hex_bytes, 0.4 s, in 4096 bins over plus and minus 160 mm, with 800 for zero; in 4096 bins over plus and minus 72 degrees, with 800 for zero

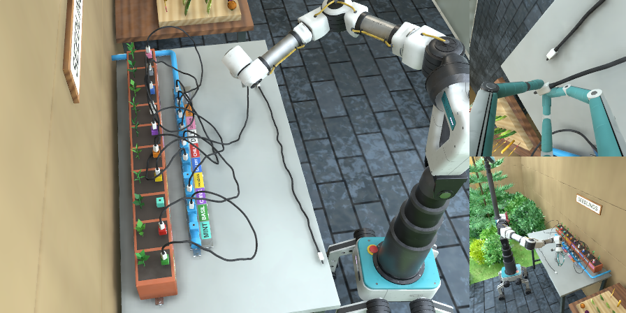R 41 1410 1516, 12 78 61, -79 45 -42, 10, tips 0 -14 197, -6 7 193, -10 4 197. Base. Camera 2294, 0 78 62, 100 0 0

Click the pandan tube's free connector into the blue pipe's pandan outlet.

A057833D76DC90A940C22800800800800800800800800800800800800
